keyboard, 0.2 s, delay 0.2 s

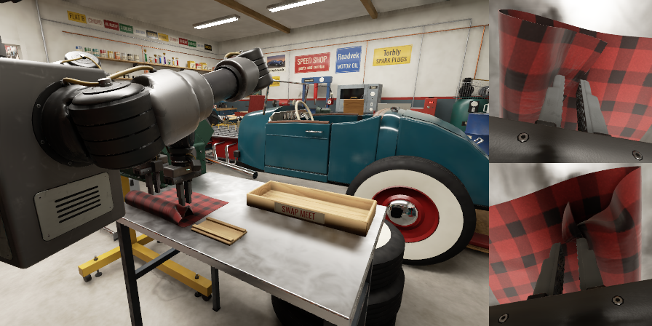R -193 311 748, 0 100 0, -59 0 -81, 16. L -326 310 846, 0 100 0, 59 0 81, 16. Base. Camera 357, 0 25 97, 100 1 0

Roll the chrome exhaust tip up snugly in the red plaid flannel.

R> d4 r19 w8 q1 L> d4 r20 w8
